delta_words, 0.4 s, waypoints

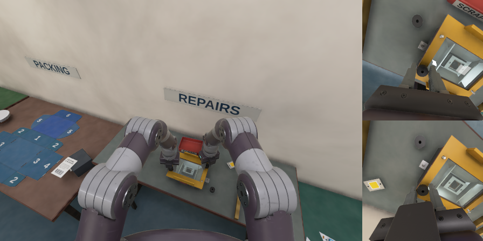R 140 788 472, 0 100 1, -94 0 -33, 33. L -56 789 455, 0 100 1, 100 0 -7, 33. Base. Camera 1839, 0 69 72, 100 0 0

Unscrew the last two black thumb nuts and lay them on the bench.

R left 1 tipaway 0 close 33 L away 1 tipaway 0 close 33 B500500500
